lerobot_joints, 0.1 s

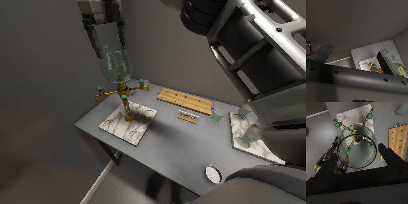R joints 117 1 -94 43 112 -107 1, 524 -31 403, -1 0 -100, 68 -73 0, 104. L joints 150 41 -107 97 94 -92 65, 472 234 546, 67 21 -71, 29 -96 0, 110. Torso joints 481. Base. Head -20 43. Camera 118 -29 510, 69 -25 -68, -35 -94 0
{"right_j1.pos": 117.2, "right_j2.pos": 1.0, "right_j3.pos": -94.4, "right_j4.pos": 42.6, "right_j5.pos": 112.0, "right_j6.pos": -107.4, "right_j7.pos": 0.9, "right_grip.pos": 95, "left_j1.pos": 150.3, "left_j2.pos": 41.5, "left_j3.pos": -107.3, "left_j4.pos": 96.5, "left_j5.pos": 94.4, "left_j6.pos": -92.4, "left_j7.pos": 64.9, "left_grip.pos": 100, "t1.pos": 481.2, "forward.pos": 0.0, "left.pos": 0.0, "turn_left.pos": 0.0, "pan.pos": -20.2, "tilt.pos": 42.9}

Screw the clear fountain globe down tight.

{"right_j1.pos": 116.0, "right_j2.pos": 0.9, "right_j3.pos": -91.3, "right_j4.pos": 42.5, "right_j5.pos": 108.9, "right_j6.pos": -108.6, "right_j7.pos": -24.7, "right_grip.pos": 95, "left_j1.pos": 150.2, "left_j2.pos": 41.5, "left_j3.pos": -107.3, "left_j4.pos": 96.5, "left_j5.pos": 94.4, "left_j6.pos": -92.4, "left_j7.pos": 64.9, "left_grip.pos": 100, "t1.pos": 481.2, "forward.pos": 0.0, "left.pos": 0.0, "turn_left.pos": 0.0, "pan.pos": -20.2, "tilt.pos": 42.9}
